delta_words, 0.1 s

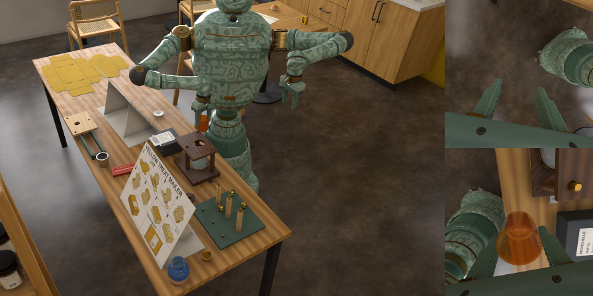R -49 1126 1525, 0 100 0, -77 -1 -64, 57. L 338 951 1440, 1 100 0, -60 0 80, 49. Base. Camera 1292, 3 65 76, 100 -4 0

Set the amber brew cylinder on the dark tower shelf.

R right 18 up 47 near 28 tipaway 0 close 6 L right 0 B500500500
